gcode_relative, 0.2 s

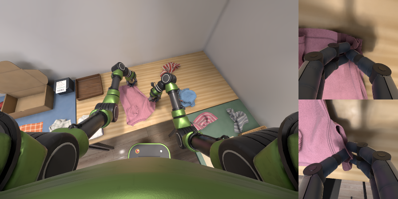R 481 -37 80, -3 8 -100, 42 -90 -9, 0, tips 0 -5 145, 12 5 147, -12 4 148. L 665 149 25, 0 0 -100, 34 -94 0, 0, tips 0 4 146, 12 -5 146, -12 -5 146. Base. Head 0 63. Camera 98 0 852, 45 0 -89, 0 -100 0

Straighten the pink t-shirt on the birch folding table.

T1 G91 G1 X-1.0 Y3.2 Z3.3 A0.5 B0.1 C-0.5 S0.0
